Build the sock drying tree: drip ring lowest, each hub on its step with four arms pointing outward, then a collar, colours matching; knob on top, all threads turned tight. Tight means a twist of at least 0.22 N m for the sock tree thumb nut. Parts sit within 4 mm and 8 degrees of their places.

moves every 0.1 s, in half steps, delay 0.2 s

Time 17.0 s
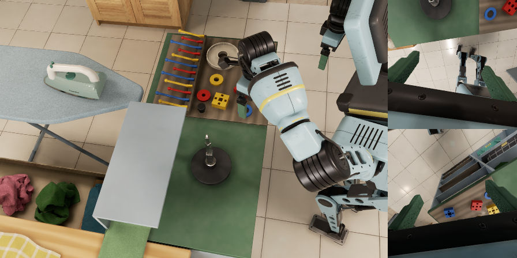C560 R590756457500600500445500417110e625715524 L523735404501600500555500583110e554704338

hold
R500496500e492506501 L500494500
R502482499e477514504 L502482499e509478500
R502468499501500502500e470512501 L504466498501500502500e514460498
R502456499e474498496 L504452498e519448498
R504446498e481488491 L504444498501500502500e519442502
R502444499503500501500e486480489 L504442498e517444503
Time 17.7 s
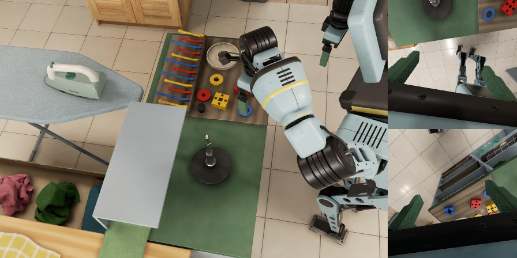C560 R590750457499600501445500417110e621717525 L523729403500600500555500583110e556699338

R500452500e495476489 L502450499e513448500
R502460499e501472493 L501458497e513450500
R502462499e506472493 L501462497501500502500e514450498
R502460499e507472490 L502460499e515450500
R502460499e508474490 L500458500e514450502
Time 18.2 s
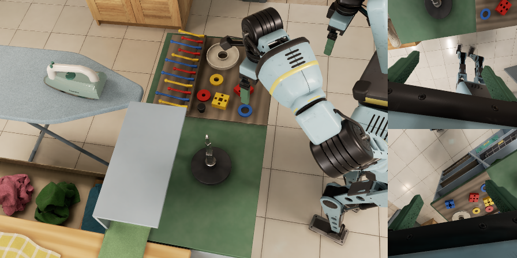C560 R591736456498600502445501417110e619711522 L524715403499600501555500583110e560684338

R500460500e512476488 L498460501e514450507
R496464502e516478486 L497466503499500498500e513452509
R495476504499500498500e518486487 L495478504e510458513
R494494505498500496500e511504491 L492496506498500496500e502476514
R494506505e499516498 L492510506
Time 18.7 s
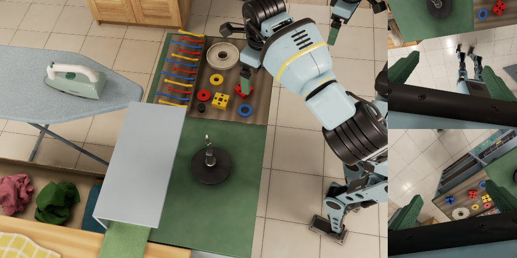C560 R591725456498600502445500417110e622704519 L524704403499600501555500583110e564670339

R495506502499500498500 L493510503
hold
L504488498501500502500
R505496498 L505494498
B500500502
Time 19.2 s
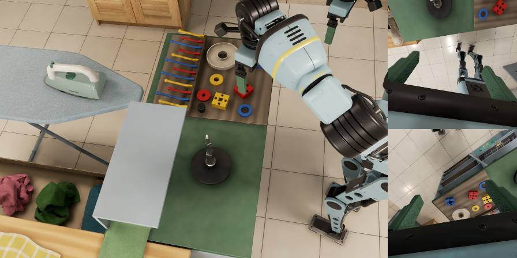C560 R589726457500600500445501417110e622706518 L522706404501600500555499583110e564668342

B502499508
B505498518
B507496528
B510495537
B512495546
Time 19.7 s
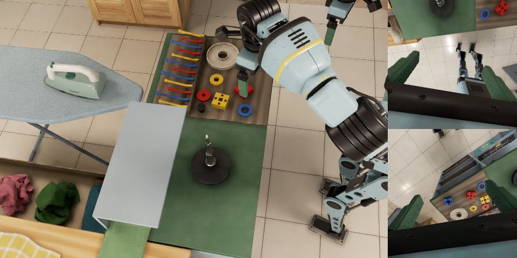C560 R587726456500600501448501415110e619706518 L522705400501600500552500585110e565668340

B514494554
B516493561
B518492567
B519492572
B520492576
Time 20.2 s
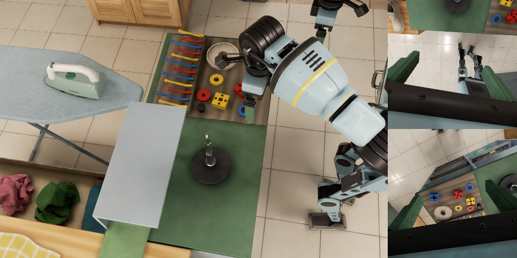C560 R574726448500600501469501405110e590706515 L523705379501600500532499595110e579668330

B520492578
B521492580
B521492580
B520491578
B519491575
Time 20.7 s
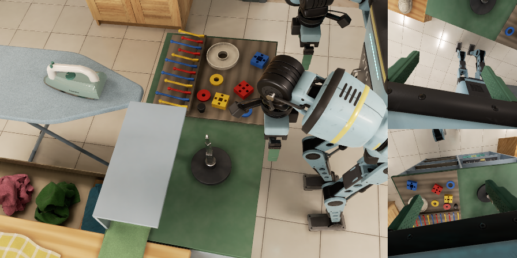C560 R561726435500600501495501400110e561706506 L530705355501600501505499600110e595668324

B519492571
B518493566
B516494560
B514494553
B511495545
